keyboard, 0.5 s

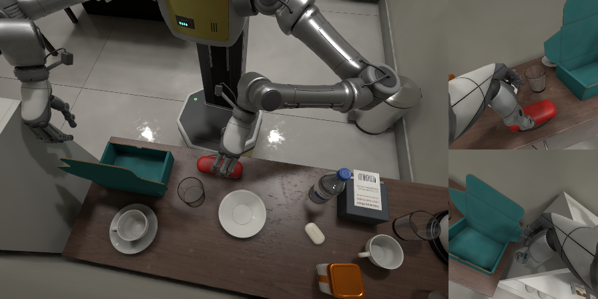R -439 569 328, 8 100 -1, -19 1 -98, 21, tips 16 33 133, 25 70 135, 6 70 135, -11 72 131. L -37 686 296, -35 94 -4, 14 9 99, 83, tips 11 -1 134, 25 -101 135, 6 -101 135, -11 -102 131. Base. Camera 801, -3 91 42, 100 3 0

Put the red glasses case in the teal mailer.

R> a24 f16 s81 i1 q1 j2 z5 thumb 0 1 0 L> a3 f38 w1 e1 l2
